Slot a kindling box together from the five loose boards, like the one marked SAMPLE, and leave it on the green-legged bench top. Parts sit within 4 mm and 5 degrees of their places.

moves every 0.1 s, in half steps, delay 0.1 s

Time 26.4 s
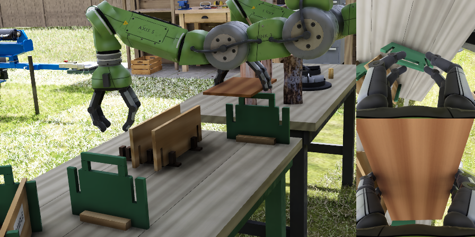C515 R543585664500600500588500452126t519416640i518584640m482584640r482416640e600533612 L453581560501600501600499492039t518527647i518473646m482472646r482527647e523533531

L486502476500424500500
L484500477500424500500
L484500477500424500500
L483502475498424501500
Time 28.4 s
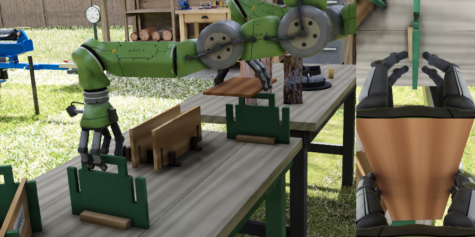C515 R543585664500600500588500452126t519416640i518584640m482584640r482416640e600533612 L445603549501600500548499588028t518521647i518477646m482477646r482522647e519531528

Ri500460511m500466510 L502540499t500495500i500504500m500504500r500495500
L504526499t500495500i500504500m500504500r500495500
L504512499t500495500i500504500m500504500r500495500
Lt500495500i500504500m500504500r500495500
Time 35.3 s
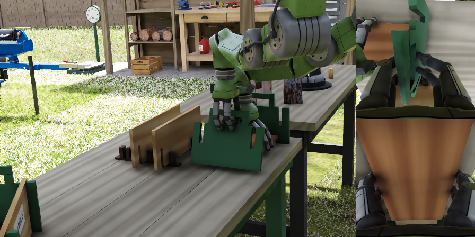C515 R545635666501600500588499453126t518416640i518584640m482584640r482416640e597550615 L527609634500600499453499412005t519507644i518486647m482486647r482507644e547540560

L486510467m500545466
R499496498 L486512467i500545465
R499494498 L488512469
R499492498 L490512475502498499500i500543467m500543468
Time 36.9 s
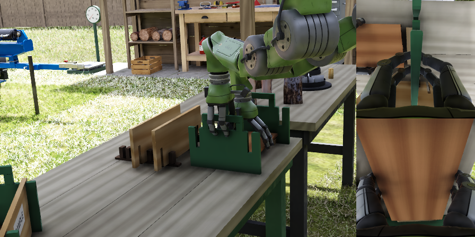C515 R544634666502600500588498453126t518416640i518584640m482584640r482416640e597550615 L523610626502600501453502412005t518509646i518488645m482488645r482509646e546542552

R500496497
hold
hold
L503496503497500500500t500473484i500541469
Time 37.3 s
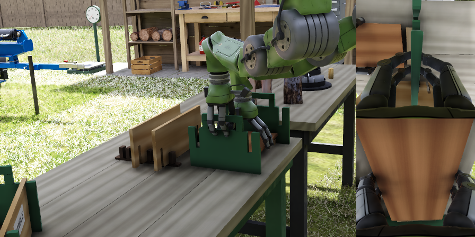C515 R544634666502600500588498453126t518416640i518584640m482584640r482416640e597550615 L523610626502600501453502412005t518509646i518488645m482488645r482509646e546542552

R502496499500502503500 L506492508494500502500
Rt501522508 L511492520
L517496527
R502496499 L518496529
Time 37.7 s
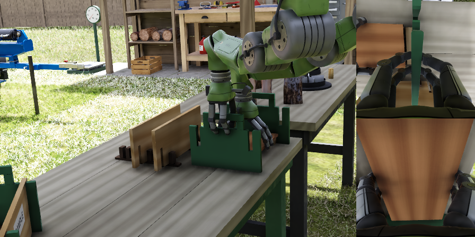C515 R544634666501600499588499452126t519416640i518584640m482584640r482416640e598550614 L524609629501600498453499412005t518509646i518488645m482488645r482509646e546541555

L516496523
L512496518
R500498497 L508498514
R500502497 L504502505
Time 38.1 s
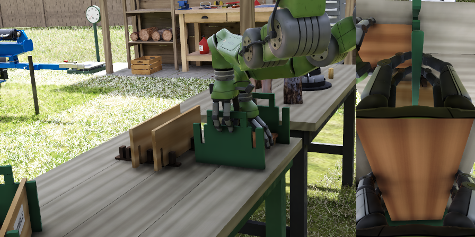C515 R545633666501600499588499452126t519416640i518584640m482584640r482416640e598550614 L527609634501600498453499412005t518509646i518488645m482488645r482509646e546539560

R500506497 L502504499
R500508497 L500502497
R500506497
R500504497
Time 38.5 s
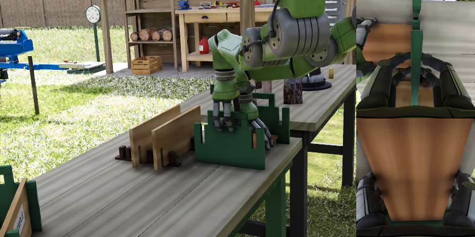C515 R545635666501600499588499453126t519416640i518584640m482584640r482416640e598550615 L528610635501600498453499412005t518509646i518488645m482488645r482509646e547539561

hold
hold
R502500496t500516506i500468510m500476508r500525509 L500504497t500479488i500533479m500533480r500469482
Rt500505503i500490505m500492504r500508504 Lt500492497i500513495m500512495r500488496
Rt500499500i500501500m500501500r500499500 Lt500501500i500500501m500500501r500500501
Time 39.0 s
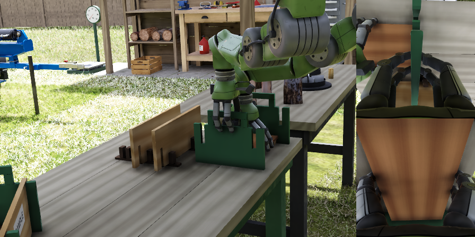C515 R545635666501600500588499453126t519416640i518584640m482584640r482415639e598551615 L528610635501600499453499412005t518509646i518488645m482488645r482509646e546539561

Rt500499499i500501499m500501499r500499499 Lt500501500i500499500m500499500r500501500
Rt500499499i500501499m500502499r500499499 Lt500502499i500499499m500499499r500501499
Rt500499498i500502498m500502498r500499498 Lt500502499i500498499m500499499r500501499
Rt500495496i500505496m500506496r500495497 Lt500506500i500495500m500495500r500507500
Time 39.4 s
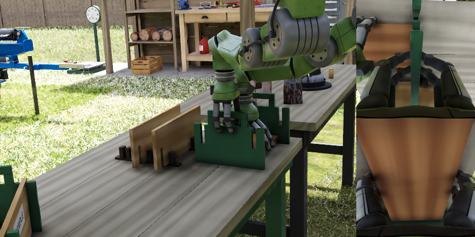C515 R545636666501600499588499452126t519413638i518587639m482587639r482412638e598551615 L528610635501600498453499412010t518512646i518485646m482485646r482512647e546539561

R502494496t500492494i500508494m500508494r500492495 L502494496t500512501i500487501m500488501r500515500
R503474497i500507496m500506496 L500472497t500510501i500489501m500487501r500512500
R503452500t500497498r500497498 L497446497i500494501m500493501r500507500e497488500
R506422508e507486497 L488414494500508500500t500502500i500500501m500499500e494480499
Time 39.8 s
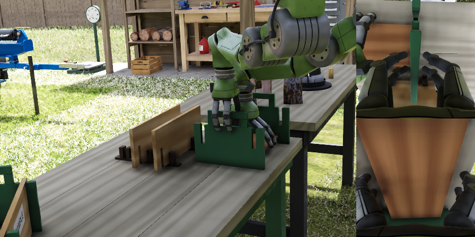C515 R545633666501600500588499453126t519405633i518594633m482594634r482405633e598550614 L528607635501600499453499412032t518523646i518475646m482474647r482524647e547539561

R514404514e504496499 L474396490500520500500i500501500m500502500e488466502
R521392526500502500500e504500502 L445406486500542500500e477466506
R530394537500504500500 L418434481499562498500e465478508
R538398547500506500500 L401464480500572500500
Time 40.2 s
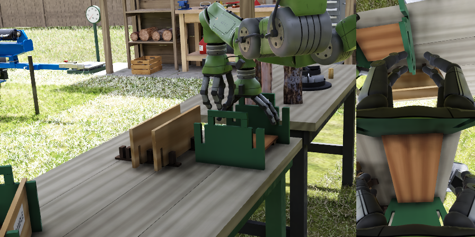C515 R548613670500600500588500452126t519405633i518595633m482594633r482405633e601549613 L520588633501600499435500424033t518524646i518475647m482475647r482524647e544533560

R544402554499506498500 L398484479500576500500
R548406556499506498500 L401498477500576500500
R547404558500506500500 L400496478501576502500
R548404556500506500500 L401498477501574502500
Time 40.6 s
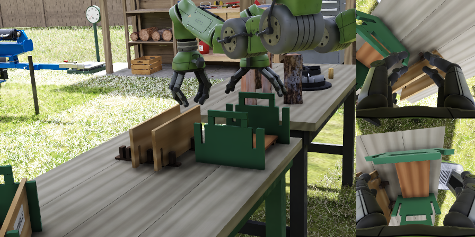C515 R557593681500600500585500448126t519406633i518595633m482594633r482405633e602541618 L498585629501600499405501468033t518524646i518475646m482475647r482524647e535533562

R548404556500506497500 L407498477503572500500
R546406553500506497500 L420502480503564500500
R543412550500506500500 L433508484501552502500
R537424542500506500500 L457516488501532502500
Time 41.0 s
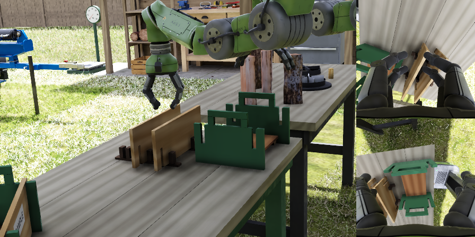C515 R567573693500600500583500444126t519406633i518595633m482594633r482405633e602530626 L480586625501600500401501516033t518524646i518475646m482475647r482524647e525533563

R532438536 L481522492501516502500
R523456522 L496516495
R516470513500502500500
R507484505
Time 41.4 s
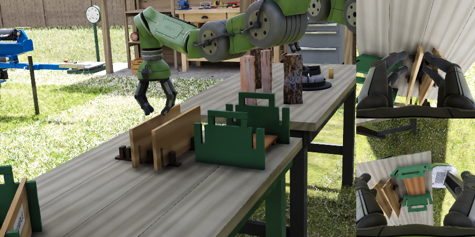C515 R573562700500600499582500442126t519406633i518595633m482594633r482405633e603521632 L476590624501600500404501527033t518524646i518475646m482475647r482524647e522534563

hold
hold
hold
hold
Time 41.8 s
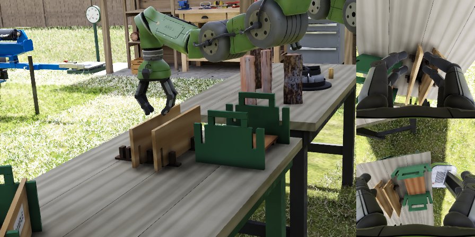C515 R573561701500600499581500442126t519406633i518595633m482594633r482405633e603520633 L476589624501600500404501527033t518524646i518475646m482475647r482524647e522534563

hold
R500500497 L501498494
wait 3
B503500498
B511500491
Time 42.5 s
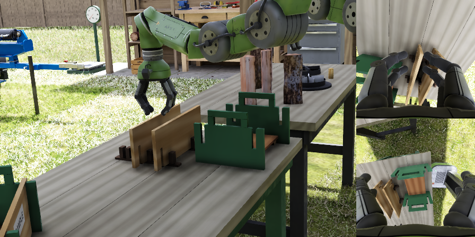C515 R573561701500600499581500442126t519406633i518595633m482594633r482405633e603520633 L476589624501600500404501527033t518524646i518475646m482475647r482524647e522534563

R500498497 B522499480
B533499471
B541498464
B545498461
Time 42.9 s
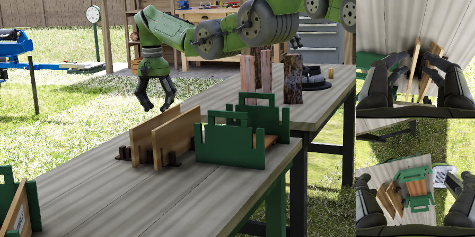C515 R576560707500600500578500438126t519406633i518595633m482594633r482405633e601520639 L474589634500600500405500532033t518524646i518475646m482475647r482524647e517534572

L497502503 B545497461
B541498464
B534498470
B524499478
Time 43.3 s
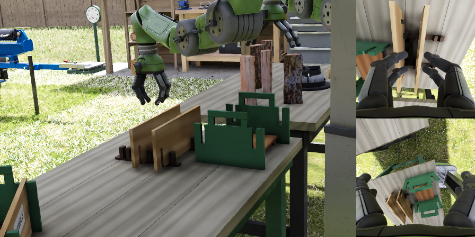C515 R579562724500600499571499430126t519406633i518595633m482594633r482405633e598520651 L470590663501600499409501542033t518524646i518475646m482475647r482524647e508534594

B512500489
hold
hold
hold
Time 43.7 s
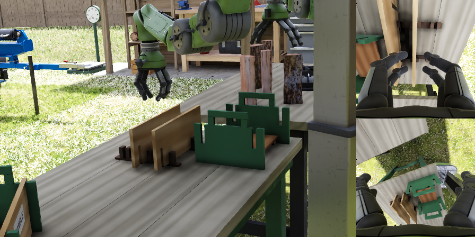C515 R582561728500600499568500427126t519406633i518595633m482594633r482405633e598520654 L471590672500600499411501546033t518524646i518475646m482475647r482524647e505534602

hold
hold
hold
hold
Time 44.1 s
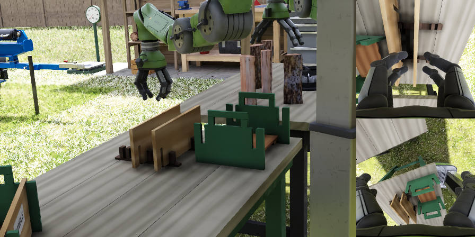C515 R583561727500600499568500427126t519406633i518595633m482594633r482405633e598520655 L471589671501600500411501546033t518524646i518475646m482475647r482524647e505534602

hold
hold
hold
hold
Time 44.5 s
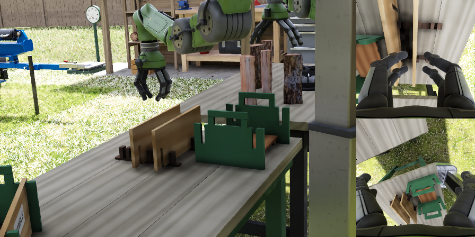C515 R582561728500600499568500427126t519406633i518595633m482594633r482405633e598520655 L471589672500600500411501546033t518524646i518475646m482475647r482524647e505534602

R498500499
hold
hold
L500516497t500497500i500503500m500503500r500497500
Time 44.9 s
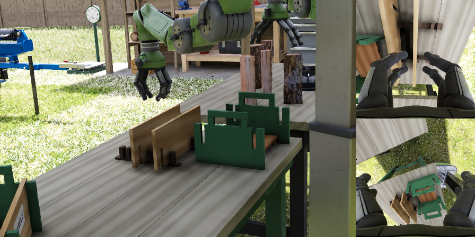C515 R582561728500600499568500427126t519406633i518595633m482594633r482405633e598520655 L471590672501600500411501546033t518524646i518475646m482475647r482524647e505534602

L503536497t500495500i500505500m500505500r500495500
L503560497m500505500r500495500
L503572500t500495500i500505500m500505500r500495500
L503570500t500495500i500505500m500505500r500495500
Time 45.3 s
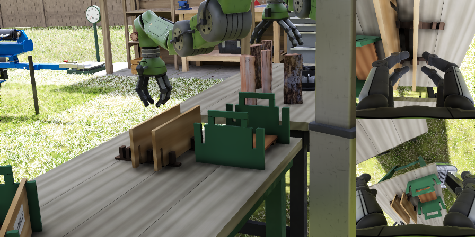C515 R582561728500600500568500427126t519406633i518595633m482594633r482405633e598520655 L472597672501600499411501546025t518520646i518479646m482479647r482520647e505536602

L501560498502502501500i500505500m500505500r500495500
L501542498t500495500i500505500m500505500r500495500
L503528497t500495500i500505500m500505500r500495500
Li500505500m500505500r500495500
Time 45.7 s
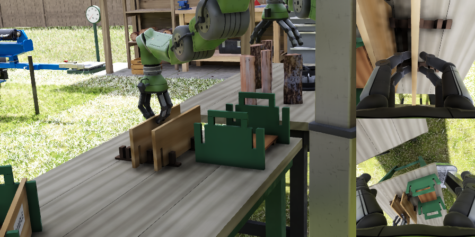C515 R582561728500600499568500427126t519406633i518595633m482594633r482405633e598520655 L472610672500600499411501547014t518515646i518485647m482485647r482515647e505539603

L501502496i500505500m500505500r500495500
Lt500495498i500508497m500508497r500492497
Lt500483491i500524487m500525487r500475487
Lt500472484i500538475m500538475r500462474
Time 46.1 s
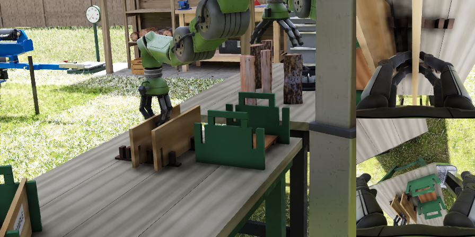C515 R582561728500600499568500427126t519406633i518595633m482594633r482405633e598520655 L472611672500600500411500546009t518512647i518487647m482487647r482512647e505540603

Lt500470481i500541470m500541470r500458469
Li500540471r500459470
Lr500460471
hold
L501494498
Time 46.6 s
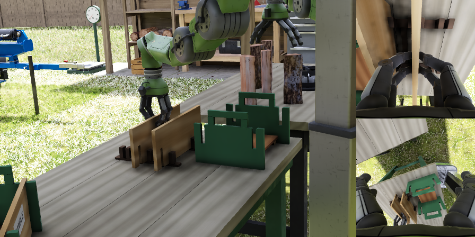C515 R582561728500600499568500427126t519406633i518595633m482594633r482405633e598520655 L472612672500600500411500546005t518510645i518489646m482489646r482510646e505540603

hold
hold
hold
L500472497
L500442497
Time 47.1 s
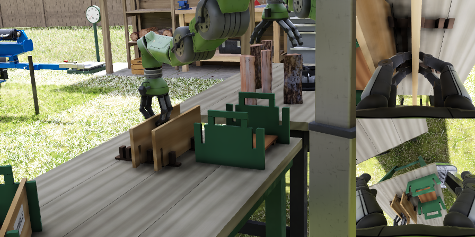C515 R582561728500600499568500427126t519406633i518595633m482594633r482405633e598520655 L472611672500600500411500546005t518510645i518489646m482489646r482510646e505540603

L503408497
L508384496
L523372498
L541378497
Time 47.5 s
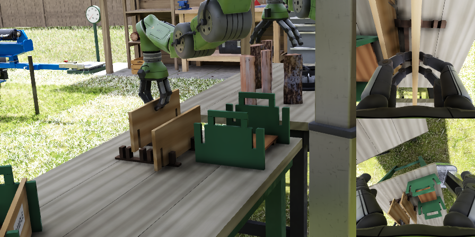C515 R582561728500600499568500427126t519406633i518595633m482594633r482405633e598520655 L473595672500600500411500546005t518510645i518489646m482489646r482510646e506536602

L571396499
L598416501
L617446500
L627470501498502499500
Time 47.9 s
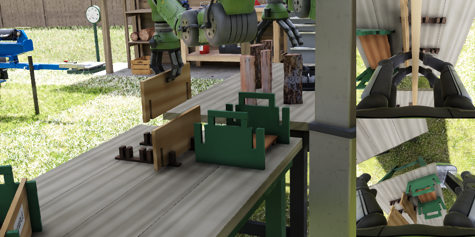C515 R582561728500600499568500427126t519406633i518595633m482594633r482405633e598520655 L486573673500600501411499546005t518510645i518489646m482489646r482510646e512528601

L629488500
L625496499
L609504499
L585510500
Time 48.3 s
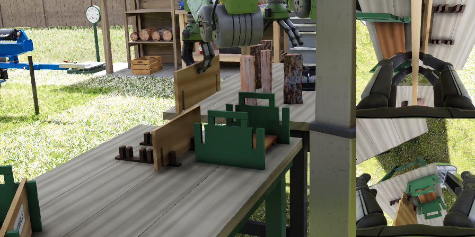C515 R582561728500600499568500427126t519406633i518595633m482594633r482405633e598520655 L512570674499600500412499547005t518510645i518489646m482489646r482510646e523527599

L552518499
L523522498
L505514497
L501504496
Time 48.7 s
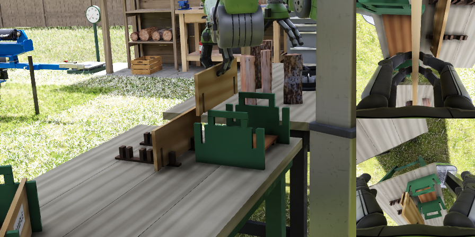C515 R582561728500600499568500427126t519406633i518595633m482594633r482405633e598520655 L525573674500600500412500547005t518510645i518489646m482489646r482510646e528528599

hold
hold
Re500498503 L500510497e499514504
L501524496500502500500
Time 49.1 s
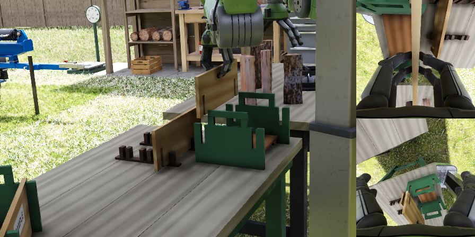C515 R582561728500600499568500427126t519406633i518595633m482594633r482405633e598520655 L525574674500600500412500547005t518510645i518489646m482489646r482510646e528529599

L501530496
L500526497
L500534497
L501542496
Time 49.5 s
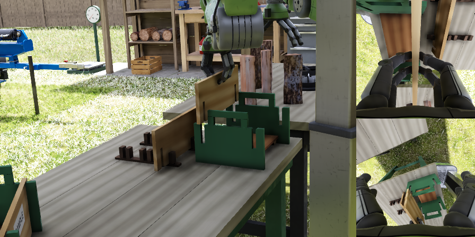C515 R582561728500600499568500427126t519406633i518595633m482594633r482405633e598520655 L525580674500600500412500548005t518510645i518489646m482489646r482510646e528533598

L501550496
L500554497
L500546497
L500530497
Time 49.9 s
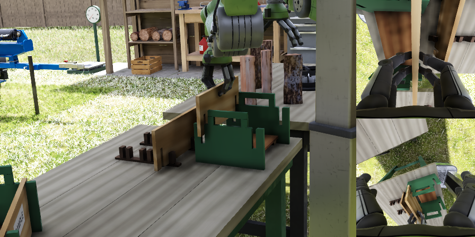C515 R582561728500600499568500427126t519406633i518595633m482594633r482405633e598520655 L525591674500600499412500548005t518510645i518489646m482489646r482510646e528538598

L500514497
hold
hold
L501496496
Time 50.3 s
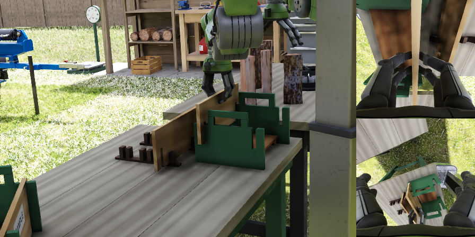C515 R582561728500600499568500427126t519406633i518595633m482594633r482405633e598520655 L525596674500600500412500548005t518510645i518489646m482489646r482510646e528540597

hold
L503498500496500502500
L503500503493500502500
L502504501
L501508498
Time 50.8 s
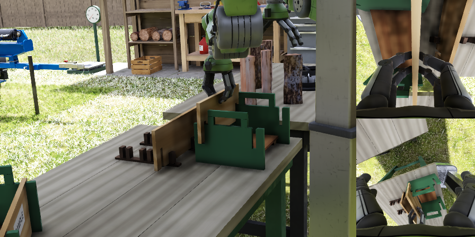C515 R582561728500600499568500427126t519406633i518595633m482594633r482405633e598520655 L525596674499600497412501548005t518510645i518489646m482489646r482510646e529539599

L500508497
L500506497
L500504497
L500504497
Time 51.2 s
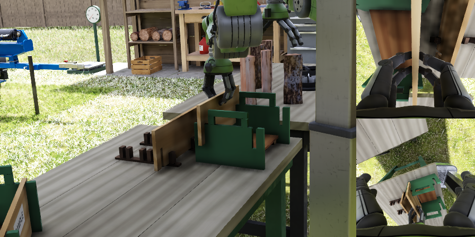C515 R582561728500600500568500427126t519406633i518595633m482594633r482405633e598520655 L525598675499600497412501548005t518510645i518489646m482489646r482510646e529539599

L501506496503500500500
L499506494506500499500
L500508490504500501500t500472483i500541471
L502512488505500504500
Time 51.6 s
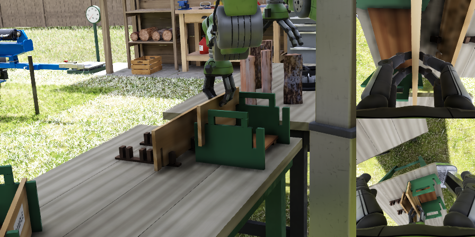C515 R582561728500600499568500427126t519406633i518595633m482594633r482405633e598520655 L525599675500600499412500548005t518510645i518489646m482489646r482510646e529540598

L505516491506500505500
L504518493503500505500
L504520495
L503520497
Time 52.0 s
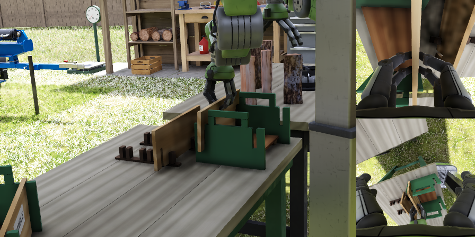C515 R582561728500600499568500427126t519406633i518595633m482594633r482405633e598520655 L526602674496600501412496548005t518510645i518489646m482489646r482510646e530543595

L501522496
L500520497
L497522497500500497500
L497524497498500493500
